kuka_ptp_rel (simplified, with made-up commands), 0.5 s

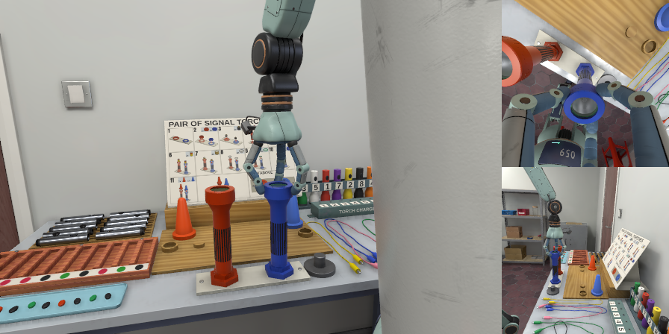R joints 0 16 126 0 30 103, 366 -1 195, 0 0 -100, -24 -97 0, 50, tips 0 -33 146, 29 8 145, -24 27 145. Torso joints 272. Base. Camera -134 303 351, 88 -43 -19, -45 -89 -3

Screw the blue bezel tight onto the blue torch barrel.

PTP_REL {A1 -0.11, A2 0.18, A3 -0.18, A4 -0.60, A5 0.25, A6 1.08}
GRIP(63.4)
SET_thumb({thumb_x 0.0, thumb_y -22.3, thumb_z 5.2})
SET_index({index_x 30.1, index_y -3.9, index_z 5.5})
SET_middle({middle_x -13.8, middle_y 32.6, middle_z 7.1})
